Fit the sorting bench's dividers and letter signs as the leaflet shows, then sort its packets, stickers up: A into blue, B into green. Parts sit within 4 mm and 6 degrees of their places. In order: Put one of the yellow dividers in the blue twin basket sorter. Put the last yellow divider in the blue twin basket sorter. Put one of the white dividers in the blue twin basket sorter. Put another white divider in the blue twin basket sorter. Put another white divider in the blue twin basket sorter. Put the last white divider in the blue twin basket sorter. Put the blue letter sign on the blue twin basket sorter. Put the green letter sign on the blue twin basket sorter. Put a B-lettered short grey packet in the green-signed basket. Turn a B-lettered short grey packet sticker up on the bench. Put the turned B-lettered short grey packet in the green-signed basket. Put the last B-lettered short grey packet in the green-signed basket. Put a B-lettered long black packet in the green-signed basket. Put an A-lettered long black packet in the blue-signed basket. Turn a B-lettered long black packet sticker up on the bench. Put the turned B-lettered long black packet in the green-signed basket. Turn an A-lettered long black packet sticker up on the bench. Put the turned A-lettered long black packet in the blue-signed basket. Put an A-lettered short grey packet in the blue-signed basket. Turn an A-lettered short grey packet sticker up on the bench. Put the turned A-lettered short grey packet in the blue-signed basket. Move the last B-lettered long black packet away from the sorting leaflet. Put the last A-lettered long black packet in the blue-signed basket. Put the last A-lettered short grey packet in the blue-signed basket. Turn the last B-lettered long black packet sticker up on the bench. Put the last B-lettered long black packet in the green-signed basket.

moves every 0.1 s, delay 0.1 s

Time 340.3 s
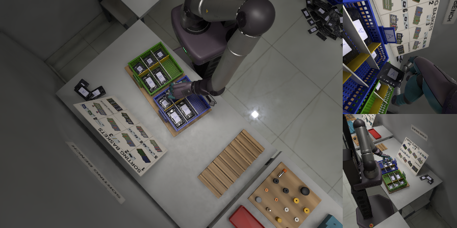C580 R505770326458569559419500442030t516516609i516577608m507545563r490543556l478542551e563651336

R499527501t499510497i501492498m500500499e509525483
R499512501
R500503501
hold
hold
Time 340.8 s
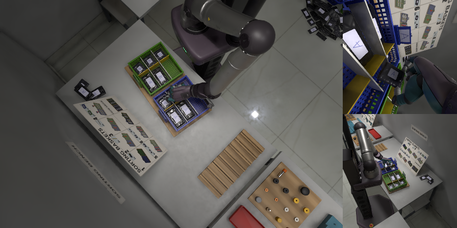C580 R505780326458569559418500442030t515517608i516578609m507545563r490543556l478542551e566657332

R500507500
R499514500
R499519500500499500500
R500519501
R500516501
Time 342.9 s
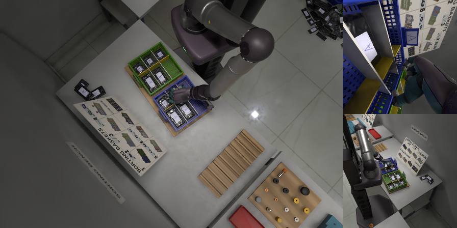C580 R506786325458569558419500441038t515510615i516584616m507543571r490541562l479539556e567663329

R500498500m499500502r500500502l500500502
R500489501r500500502
R500477501m500500501l501500502
R498462501e488465521
R495452501499500499500r500499501e483456530
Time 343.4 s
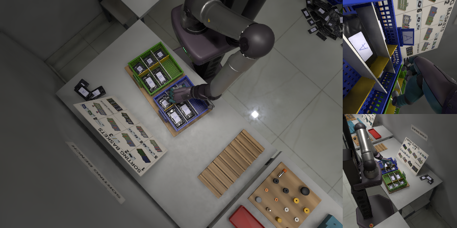C580 R506781325458569558419500441039t515509615i515584616m506543574r490541565l479539559e566659331

R482450502498499498500e477454533
R465454504496498496500r500499501e470457532
R447467504493497494500e467466524
R434479505491497492500e467477515
R428487506490496492500e469486506
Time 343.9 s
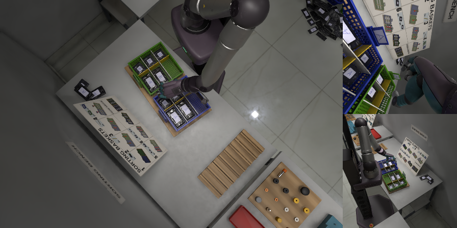C580 R493762325461575553421501439040t515509615i515584616m506544574r490540566l479539560e555640344

R426490507490496492500e470492501
R430492507491496492500e473497495
R435494506491496492500e472501491
R443496506492497493500e463499494
R448498506493497494500e449495503
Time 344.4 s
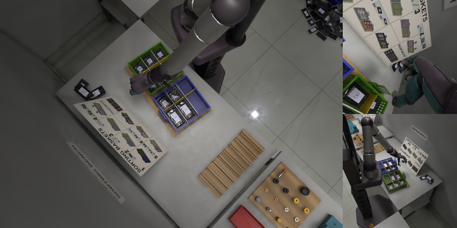C580 R462759327468586539425502434040t515509615i515584616m506544574r490540566l479539560e541636344

R449499505493497494500e437491512
R447500504492497494500e430492520
R445502504492497493500e428495525
R445504505492496493500t500500501i500501501e428499531
R445505505492496493500e429503536
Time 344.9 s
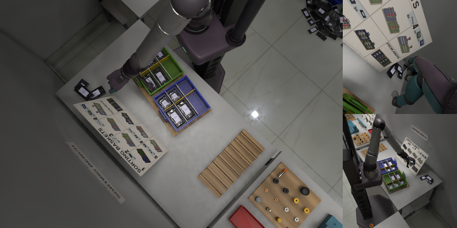C580 R438759328477593529427503431040t515509615i515584616m506544574r490540566l479539560e515634348

R445507505492496494500
R444509505492497494500
R442511505492497493500
R439513505491496493500
R435515505490496492500
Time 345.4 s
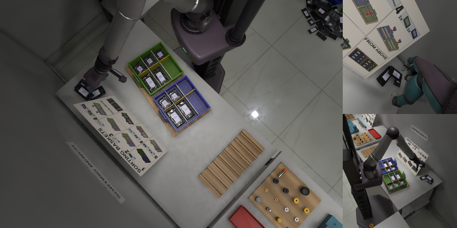C580 R413764329486597518431503427040t515509616i515585617m506544574r490540566l479539560e484638365

R431517506490496492500
R429519506490496492500
R432522506490496493500t500499501i500500501
R448531505492497494500
R468538503494498496500
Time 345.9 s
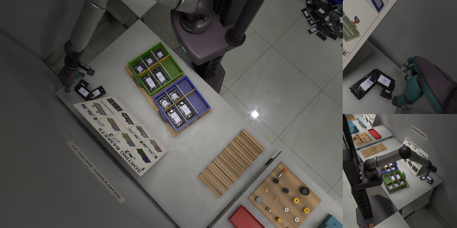C580 R383772331497600504436501423041t515509617i515585618m506544574r490540566l479539560e456660390

R487538500
R496530498
R500517498
R501507499
hold
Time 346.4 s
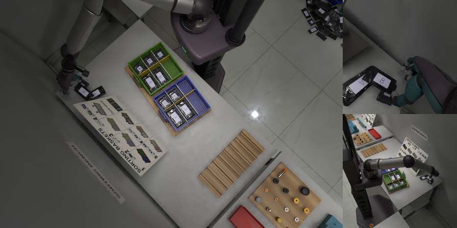C580 R377785331500600500437500423041t515508617i515585618m506544574r490540566l479539560e447677395

hold
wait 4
R502499499
hold
hold
hold
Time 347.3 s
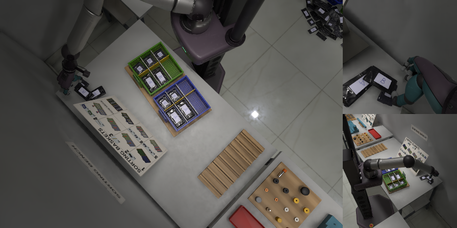C580 R378786331500600500437500423041t515508617i515585618m506544574r490540566l479539560e447677395

R501500500
R507503496
R514508492
R521512487500501500500
R524516485
R520520487
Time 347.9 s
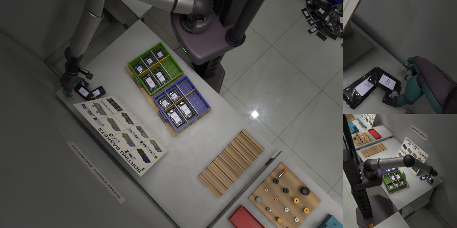C580 R381788328500600500437500423041t515508617i515585618m506544574r490540566l479539560e447677393

R514523492
R507521497
R503517499
R501512500
R501508500t501503496i501496492
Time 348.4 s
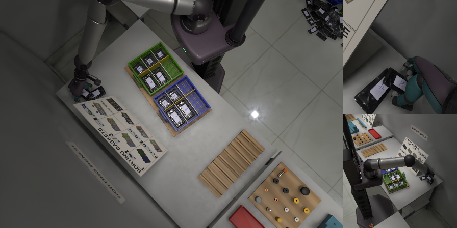C580 R387797324500600500436500423041t515508617i515585618m506544574r490540566l479539560e446681389

R501506500t501505492
R501504500t501505492i501496492
R501503500t501504494i501495496
R501502501t501504496i501495497
Rt500505498i500495499
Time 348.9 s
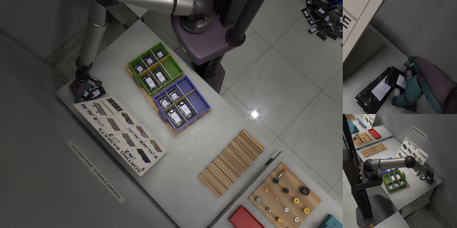C580 R387800324500600500436500423032t516514609i516579609m506544574r490540566l479539560e445684389

R501501501t499502500i500498499
Rt499505499i501493498m500500498r500500498l500501499
Rt500509499i502490497m500500497r500500497l500500497
R500500500t501510498i502488497m500500497l501500497
R501499500m500500497r500500497l501500497
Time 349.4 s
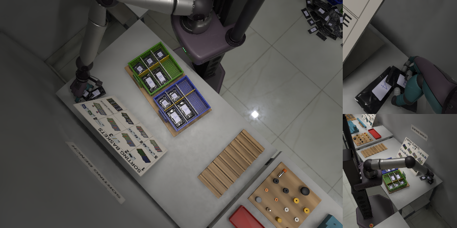C580 R387801324500600500436500423030t516516608i516578608m506544573r490540564l479539558e445684389

R501498500m500500497r500500497
R501496501i501489497m500500497l500500498
R501492501m500500497r500500497l500500498
R500488501
R501485500m500500497r500501497l500501498
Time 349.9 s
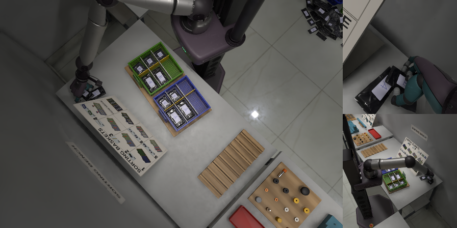C580 R387800324500600500436500423030t517515608i516578608m506544568r490540560l479539555e445683389

R501484500
R501488500m500500497l500501498
hold
Rt499511498m500501498r500501499l500501499
hold
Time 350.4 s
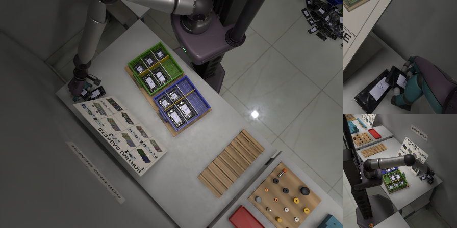C580 R387795324500600500436500423030t517515608i516578608m506544564r490541557l478540552e447679389

hold
R502484501500499500500t500511497r500501499
R505471502501496499500
R515464505503487497500
R527469509506476493500
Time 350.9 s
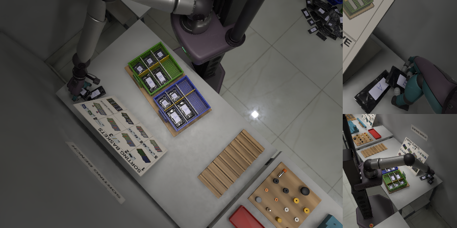C580 R387790324500600500437500422031t516515608i516578608m506545563r490542556l478541551e448676390

R535475511508468491500
R538478512509465490500
R539480511509465490500
R539481511509465490500
R539481511509465490500
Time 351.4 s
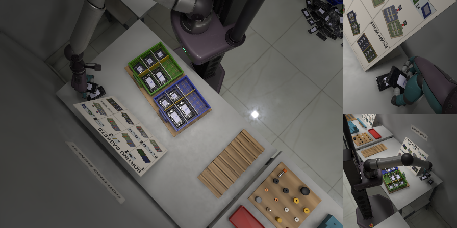C580 R402779329509599514477516404031t516516608i516578608m506545563r490542556l478541551e451670398

R539481512509465489500
R540481511509465489500
R540481512509465489500t501507498i501494499r499501500l500501500
R541481511509465490500
R541482511509465490500t501497501i500498503m500499512r500498510l501498508
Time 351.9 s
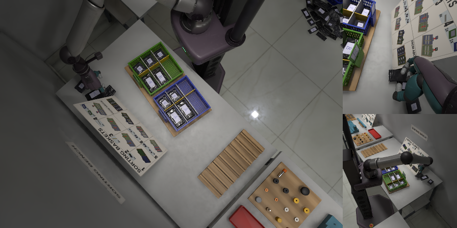C580 R419771335510594533532528410014t516527605i518566605m506545563r490542556l478542551e452667396

R542483512510465490500t501499502i500498503
R543484512510465490500t501501501i500498502l501498507
R546487512510465490500t500504500i500496500
R550490512509464489500t500505500i500495500
R554495513509465489500t500504500
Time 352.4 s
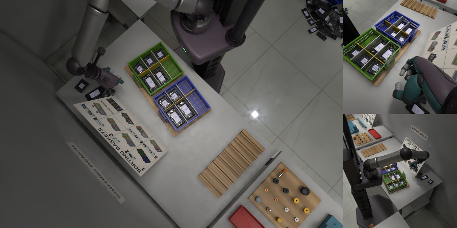C580 R437763341501587549577531444009t518529606i518562608m507544574r490540566l479539560e454663389

R558499514509465490500t500503500i501495500
R563505514510465490500t500503500i501495500
R567508515510465490500t500503500i501495500
R570512515509465490500t500503500i500495500
R572514517509466490500t500501500
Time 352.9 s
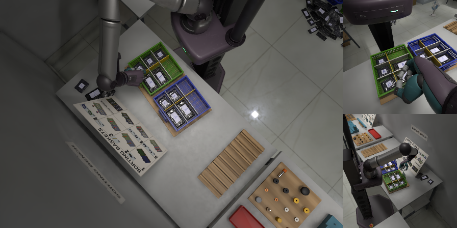C580 R463763347484580558598522497000t517535606i519554608m507544575r490540566l479539560e457660380

R570514519508468491500t500502498i500497498m500500499r500500499l500500499
R565513522508470491500t501507496i502494496m500500497r500500497l500500497
R558512526507474492500t501509495i502492495e504516465
R549513529506478493500m500500497r500500497l501500497e502518470
R534520523503485496500t501508497i501493497m500500497r500500497l501501498
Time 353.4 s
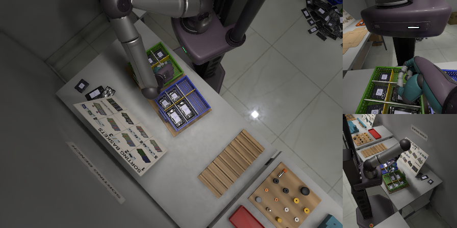C580 R492769355466576555588506546000t518539605i520549606m507544572r490540564l479539557e460664363

R520529515502492497500m500500497r500500497l501501498
R509536507t501509496m500500497r500500497l500500498
R503536503500499499500m500500497r500500497l500500498
R501530502t501510495m500500497l500500498
R501522501m500500497r500501498l500501498
